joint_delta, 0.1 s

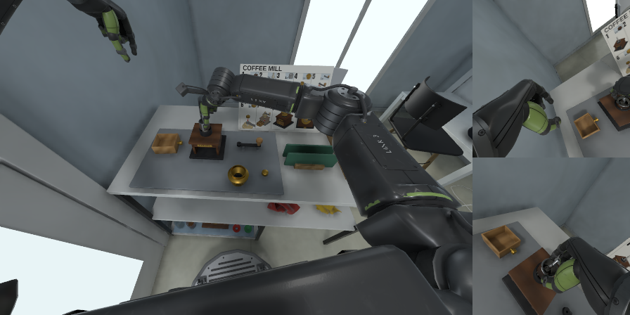R joints 89 17 -88 77 -117 60 -119, 611 24 165, -2 21 -98, 98 17 1, 22, tips 15 21 124, 15 72 126, 6 45 62, -10 42 56, -22 42 51. L joints 110 26 -78 54 -99 82 -162, 652 193 395, -1 0 -100, -98 18 1, 19, tips 15 -23 124, 15 -71 125, 6 -44 74, -10 -40 66, -21 -39 60. Torso joints 357. Base. Camera 99 -13 559, 61 -11 -78, -18 -98 0

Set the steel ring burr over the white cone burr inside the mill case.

R499500499500499499500485t501514497i502485497m500499501r500500500l501500500 L500500500500500500500499t500500500i500500500m500500500r500500499l500500500 B500500500
